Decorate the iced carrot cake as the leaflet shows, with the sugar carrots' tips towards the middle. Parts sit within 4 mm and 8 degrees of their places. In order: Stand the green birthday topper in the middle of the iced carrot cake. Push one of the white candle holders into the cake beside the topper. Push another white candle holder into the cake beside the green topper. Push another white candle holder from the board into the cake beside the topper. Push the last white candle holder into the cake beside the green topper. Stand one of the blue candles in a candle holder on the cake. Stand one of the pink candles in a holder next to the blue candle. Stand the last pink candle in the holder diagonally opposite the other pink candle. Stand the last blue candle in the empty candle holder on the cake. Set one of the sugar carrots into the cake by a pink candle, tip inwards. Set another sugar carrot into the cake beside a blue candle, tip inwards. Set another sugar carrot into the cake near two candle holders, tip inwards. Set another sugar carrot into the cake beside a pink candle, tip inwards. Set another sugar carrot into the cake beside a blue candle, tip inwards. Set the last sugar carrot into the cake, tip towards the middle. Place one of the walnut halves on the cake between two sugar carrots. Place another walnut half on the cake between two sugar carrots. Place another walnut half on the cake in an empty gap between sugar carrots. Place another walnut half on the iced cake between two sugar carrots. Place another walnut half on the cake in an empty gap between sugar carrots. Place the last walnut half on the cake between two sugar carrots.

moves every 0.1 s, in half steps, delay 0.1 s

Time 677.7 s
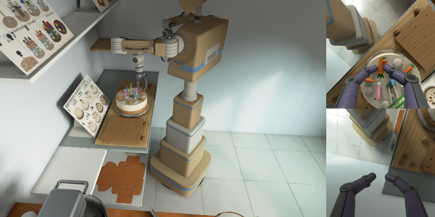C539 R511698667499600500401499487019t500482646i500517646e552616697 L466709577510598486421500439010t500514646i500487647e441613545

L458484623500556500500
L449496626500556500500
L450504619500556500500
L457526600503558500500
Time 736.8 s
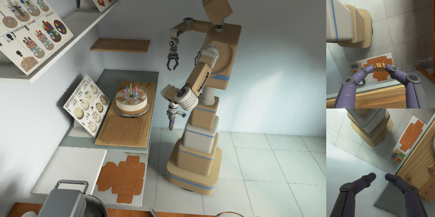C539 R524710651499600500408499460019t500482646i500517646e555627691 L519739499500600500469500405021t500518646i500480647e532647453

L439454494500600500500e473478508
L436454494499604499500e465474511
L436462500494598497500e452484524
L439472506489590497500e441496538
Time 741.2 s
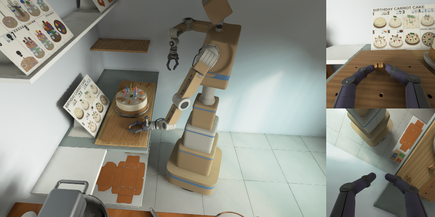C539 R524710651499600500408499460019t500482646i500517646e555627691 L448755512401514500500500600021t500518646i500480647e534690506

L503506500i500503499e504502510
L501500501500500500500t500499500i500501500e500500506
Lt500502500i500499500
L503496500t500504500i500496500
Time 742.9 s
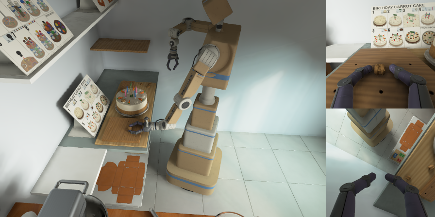C539 R524710651499600500408499460019t500482646i500517646e555627691 L448757512401514500500500600038t500528647i500473646e535690507

L506496497500500497500
L506486497498500490500
L501464499500500486500e439454436
R503498500 L496452502501500479500e422430420
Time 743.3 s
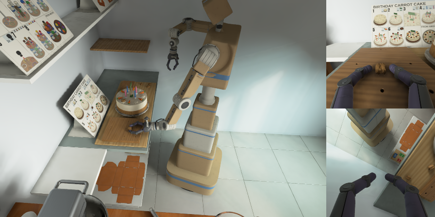C539 R524710651499600500408499460019t500482646i500517646e555627691 L449756512402518500500501600038t500528647i500473646e532688504

L494454503502500469500
L496462502502502463500
L496470502500502456500
L497480503500502448500
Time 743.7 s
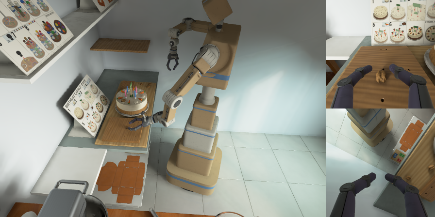C539 R524710651499600500408499460019t500482646i500517646e555627691 L448749511407537499499500600038t500528647i500473646e516672487

L496486504501502441500
L496488504503504439500
L494488500503502433500e470430488
L494488497501500432500e455442524
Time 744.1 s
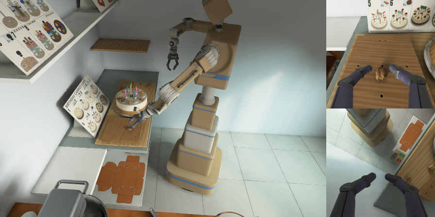C539 R524710651499600500408499460019t500482646i500517646e555627691 L447747512427569500501500600038t500528647i500473646e511654475

L494490494500498431500e447458552
L497494494498498435500e447476573
L498496496497498436500
L500500497497498442500e448498633
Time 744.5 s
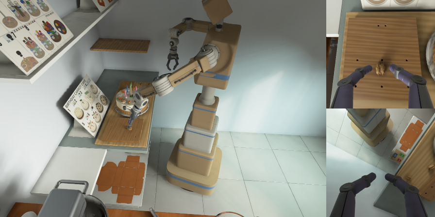C539 R524710651499600500408499460019t500482646i500517646e555627691 L445747512464593501501499600038t500528647i500473646e502645482

L503504500499498455500
L506516494499494469500e488542640
L504512498499498477500e510562631
L495490509e515546586
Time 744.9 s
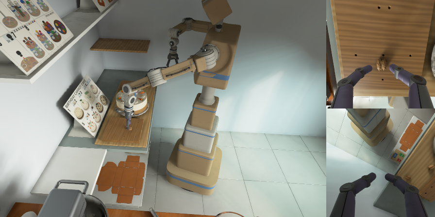C539 R524710651499600500408499460019t500482646i500517646e555627691 L446751510496600500500500600038t500528647i500473646e496648506

hold
hold
hold
hold
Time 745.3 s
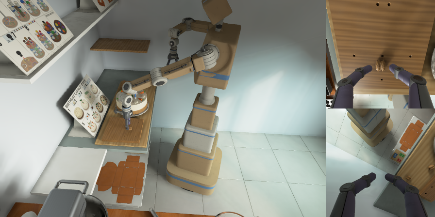C539 R524710651499600500408499460019t500482646i500517646e555627691 L445750512500600500500500600038t500528647i500473646e498654517

Lt500498499i500502500
L510498501t500495499i500504499
L514502500t500498500i500501500
L514504500
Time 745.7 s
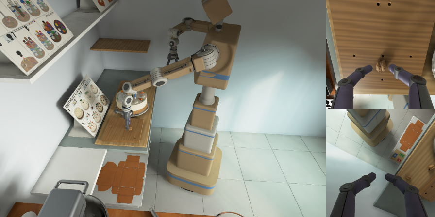C539 R524710651499600500408499460019t500482646i500517646e555627691 L445750512500600500500500600034t500526646i500475646e498654517

L514502500e497496492
L514504500e498498493
L510504498
L508506500
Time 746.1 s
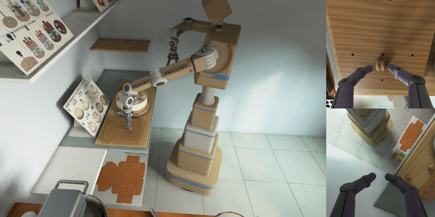C539 R524710651499600500408499460019t500482646i500517646e555627691 L446752511500600500500500600033t500525646i500475646e497654515

L507506501
L507508501
L507506501500500503500
L507504501
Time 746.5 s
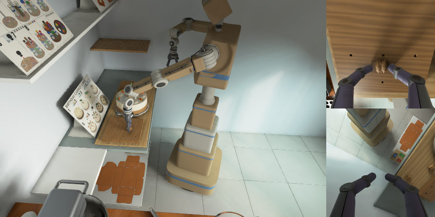C539 R524710651499600500408499460019t500482646i500517646e555627691 L446755511501600500500500600033t500525646i500475646e499657516

L508494500500500500500t500501500i500501500
hold
L506494500
hold
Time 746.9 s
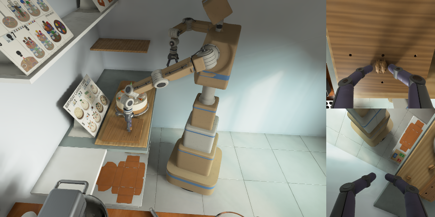C539 R524710651499600500408499460019t500482646i500517646e555627691 L447755511500600500500500600033t500525646i500475646e499657516

hold
hold
Lt500495500i500504500
hold
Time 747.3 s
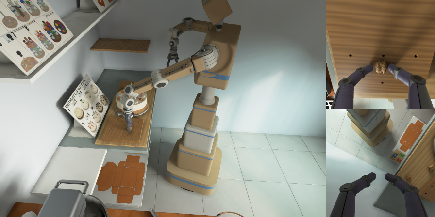C539 R524710651499600500408499460019t500482646i500517646e555627691 L446755511500600500500500600033t500525646i500476646e499657516

Lt500495500i500504500
Lt500495500i500504500
Lt500495500i500504500
Lt500499500i500501500
Lt500498498i500505498
